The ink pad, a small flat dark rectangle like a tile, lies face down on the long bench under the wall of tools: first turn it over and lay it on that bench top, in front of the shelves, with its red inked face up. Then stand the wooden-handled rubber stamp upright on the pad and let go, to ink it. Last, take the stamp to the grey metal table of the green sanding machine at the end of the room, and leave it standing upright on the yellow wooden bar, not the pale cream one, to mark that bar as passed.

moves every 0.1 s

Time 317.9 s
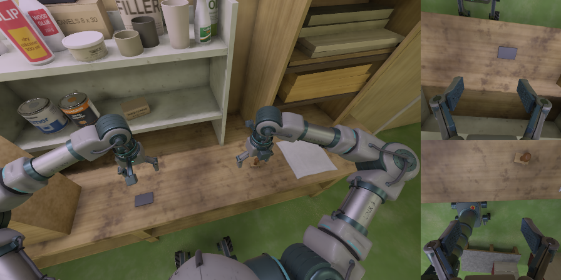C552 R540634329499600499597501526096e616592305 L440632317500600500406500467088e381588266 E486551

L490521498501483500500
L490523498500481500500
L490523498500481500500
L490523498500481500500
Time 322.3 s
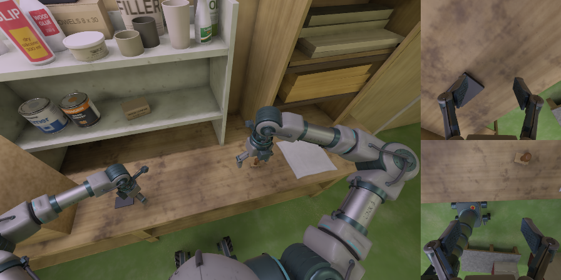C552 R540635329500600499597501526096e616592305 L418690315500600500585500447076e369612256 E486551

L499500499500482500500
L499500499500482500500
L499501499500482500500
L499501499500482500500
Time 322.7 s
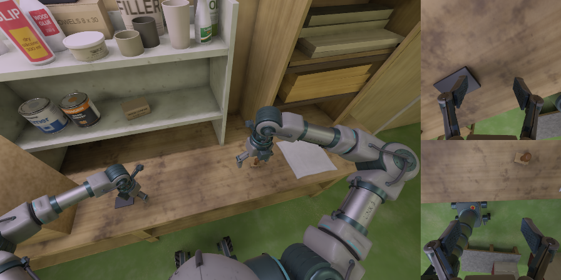C552 R540635329500600499597501526096e616592305 L417691315500600500596500472076e369613256 E486551

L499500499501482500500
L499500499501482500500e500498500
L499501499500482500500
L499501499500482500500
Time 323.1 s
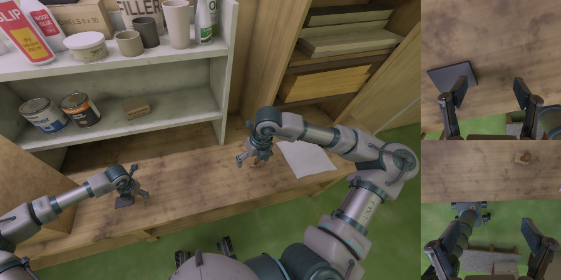C552 R540635329500600499597501526096e616592305 L417692315500600500600500500076e369613256 E486551

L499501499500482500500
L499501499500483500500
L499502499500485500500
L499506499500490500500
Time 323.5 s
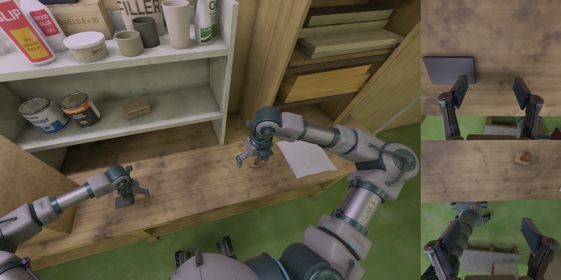C552 R540635329500600499597501526096e616592305 L416693315500600500597500523076e369614256 E486551

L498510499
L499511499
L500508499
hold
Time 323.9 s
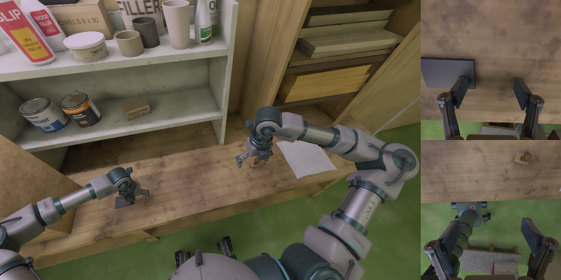C552 R540635329500600500597501526096e616593306 L416697316500600500597500525077e369616256 E486551

L500502499500501500468
hold
L501503499
hold
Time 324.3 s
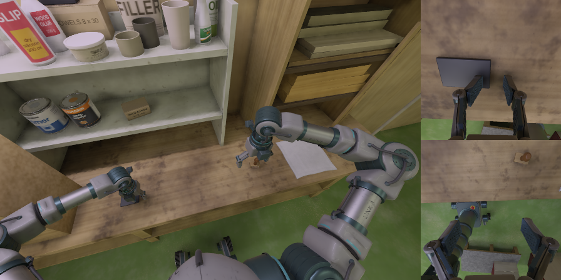C552 R540635330500600499597501526096e616593306 L415696316498600500597502525043e369616257 E486551

hold
hold
hold
hold
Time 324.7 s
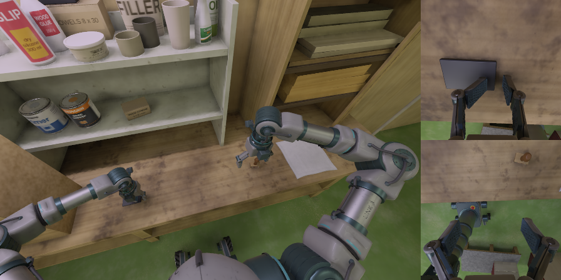C552 R540635329500600499597501526096e616593306 L416697316499600500597501524041e369616257 E486551

hold
L501493498
L501486498500501499540
L500487499500504500540
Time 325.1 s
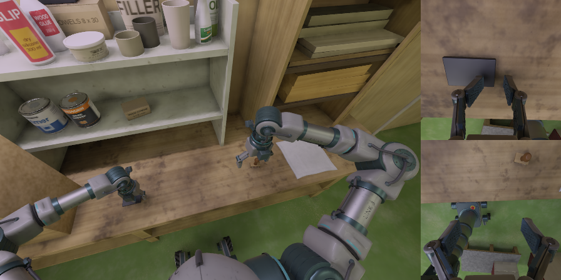C552 R540635329500600499597501526096e616592305 L416694315500600500597500523051e369615255 E486551

L498493499500508500540
L497496500500513500500
L496496500500517500500e500496500
L495496499500519500500e500496500
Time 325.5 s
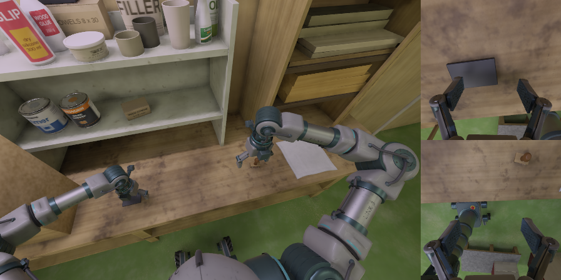C552 R541635329500600499597501526096e616592305 L414693315500600500600500502088e368614255 E486551

L495496499500519500500e498498497
L495496499500518500500e499499498
L495495500500518500500
L495496499500519500500
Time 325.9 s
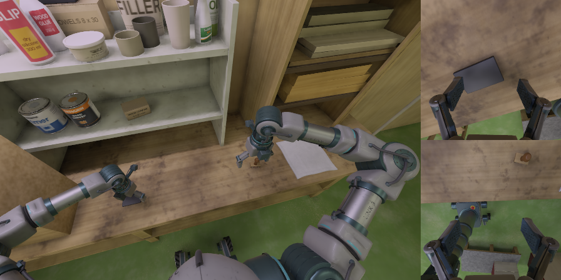C552 R540634329500600499597501526096e616592305 L412691315500600500597500475088e368613253 E486551

L496497499500519500500
L496496500500519500500
L495496499500519500500
L495496499500518500500
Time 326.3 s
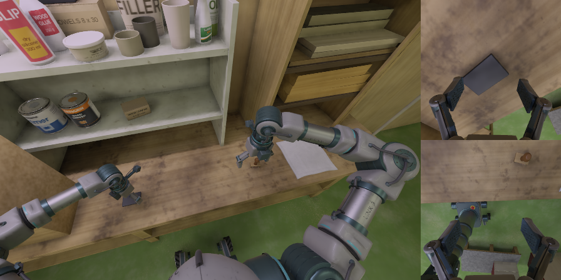C552 R540634329500600499597501526096e616592305 L410690315500600500585500448088e367613252 E486551

L495496499500518500500
L495496500500519500500
L495496500500519500500
L495496499501518500500e500496499
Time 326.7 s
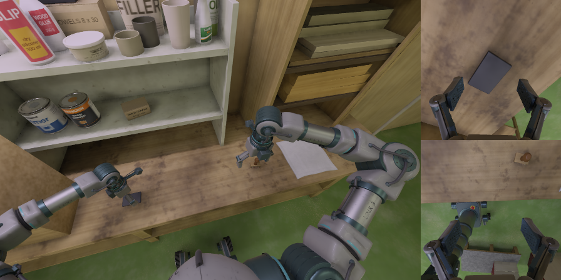C552 R541634329500600499597501526096e616592305 L408689315500600500568500426088e367613251 E486551

L495496499501518500500
L496496499500519500500
L496496499500519500500
L495496500500519500500
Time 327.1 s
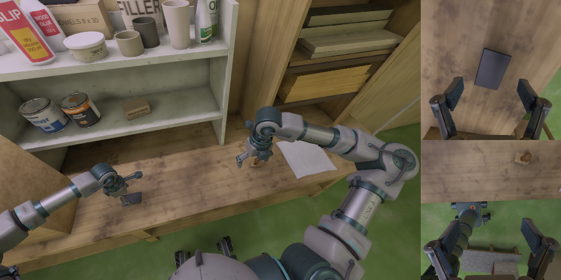C552 R540635329500600499597501526096e616592305 L406688316500600500544500410088e366612249 E486551

L495496500500518500500
L497497499500514500500
L498497499500510500500
L499498499500506500500
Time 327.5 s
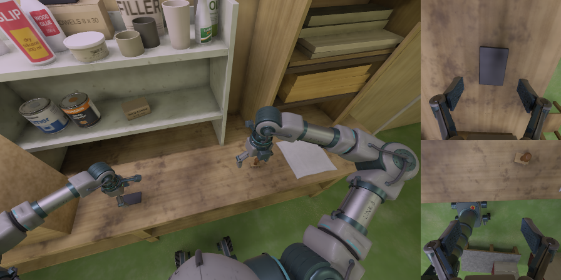C552 R540635329500600499597501526096e616592305 L404688316500600500526500403088e366612249 E486551

hold
hold
hold
L497504497500500500488
L495509496500501500500
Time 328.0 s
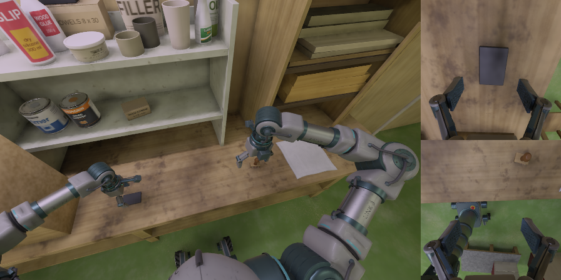C552 R540635329500600499597501526096e616592305 L404689315500600500525500403087e366613248 E486551

L494513496
L495515497500501500500
L497514498
L500511498
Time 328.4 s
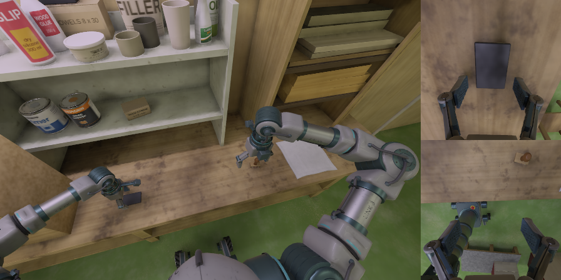C552 R540635329500600499597501526096e616592305 L402695314501600499524499403076e365615248 E486551

L501507499
L500504499
L500502499
hold
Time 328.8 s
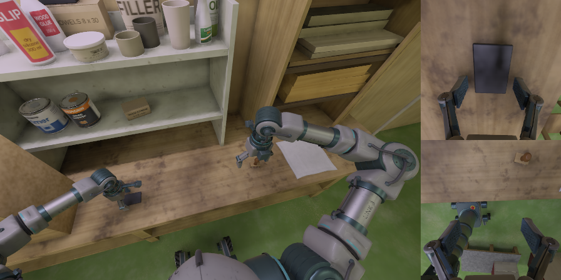C552 R540635329500600499597501526096e616592305 L402698314500600500524499403076e365617248 E486551

hold
L501498499501500500469
hold
L500498499
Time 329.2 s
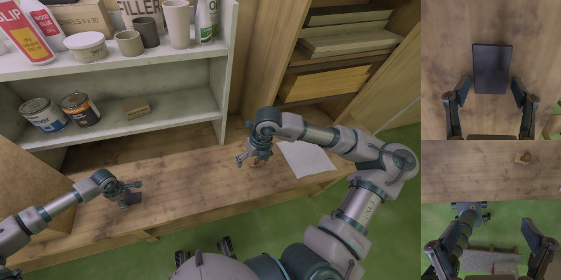C552 R540635329500600499597501526096e616592305 L402698314501600500524500403062e365617248 E486551

L500498500
hold
hold
hold
hold
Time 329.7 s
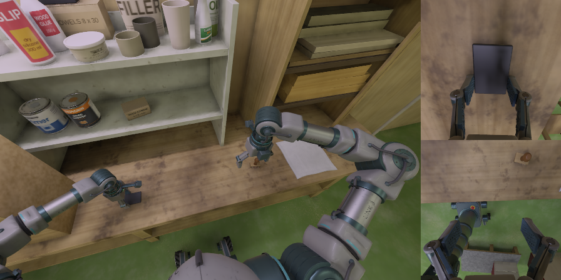C552 R540635329500600499597501526096e616592305 L402698314500600500524500403054e365617248 E486551

R497500498498501503480 L500491499
R493502497496503506500 L501483499e500492500
R489504495494504508500 L506476499e500489500
R486505494492505511500 L511473499501501499500e501490501
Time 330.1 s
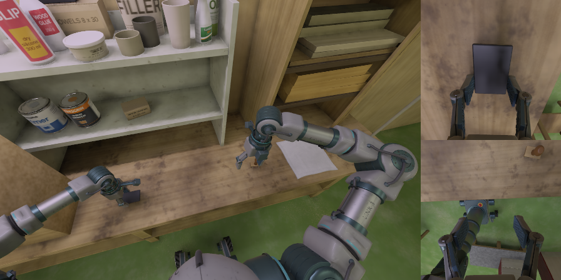C552 R537636328490599492597511521076e617594305 L403690314501600501523501403054e365613247 E486551

R484505494491506513500 L514477499504503494500
R483505493491506513500 L516484499508505489500
R483505493491506512500 L519489499510507486500
R483505494491506512500 L521489500510507485500
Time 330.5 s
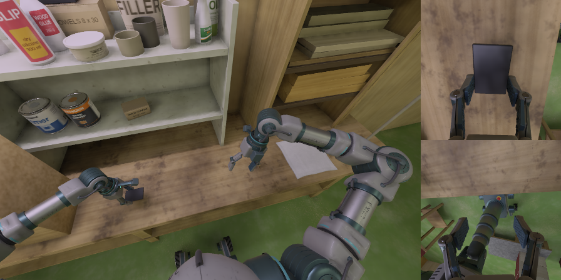C552 R529639326472594481595530509076e618598306 L411684315517598512516509402054e363613241 E486551

R483505494491506513500 L523489500510506485500
R484505494492506513500 L525489500510506486500
R484505493491506513500 L525489500510506486500
R484505493491506513500 L525489499510507486500
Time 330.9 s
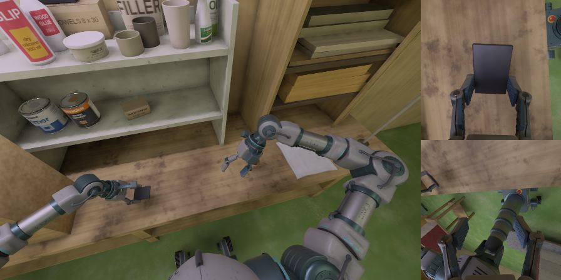C552 R522641323453584472588548495076e620603305 L421680315538590523510521403054e362616235 E486551

R484505494491506513500 L524489499510507485500
R484505494491506513500 L525489499510506485500
R484505494491506512500 L525488500511506486500
R484505494492505512500e502508499 L525488499511507486500
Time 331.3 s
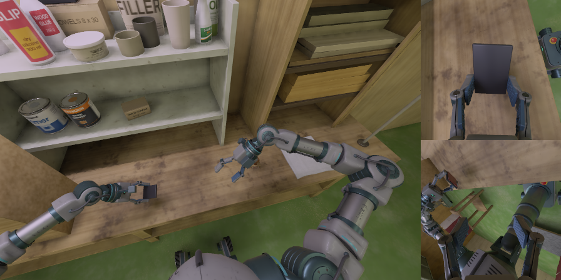C552 R515644321437569466577561481076e621609305 L432675315557576531506534406054e361619231 E486551

R484505494492506513500 L524488499510507486500e500505499
R484504494491506513500 L524488499510506485500
R484504494491506513500 L525488499510506485500
R484505494491506513500 L524489499510506486500
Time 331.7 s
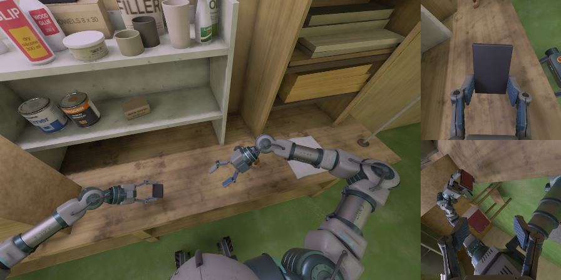C552 R507646319422551464562570466076e622613304 L442671315574557535506546412054e361621230 E486551

R484505494491506513500 L524488499510506486500
R484504494491506513500 L524488498510507486500
R484504494491506512500 L524488498511507486500
R484504494491505512500 L524487499511506485500
